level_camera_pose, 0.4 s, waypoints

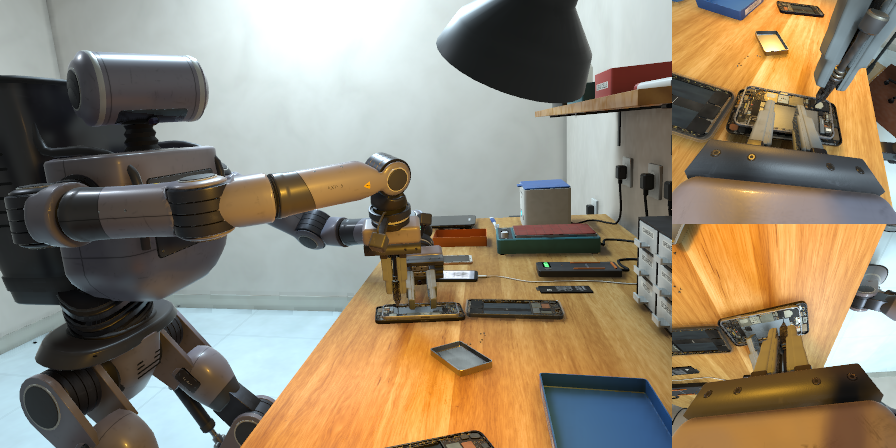R 83 268 820, 4 97 25, -99 0 15, 13. L 134 313 853, -11 49 -87, -99 1 12, 28. Camera 339, -2 18 98, 100 9 0
R521567455504597525401500515013 L533578463489549413401501512028

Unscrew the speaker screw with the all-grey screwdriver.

R522566455496597524401499484003 L533580463489550414401500512028
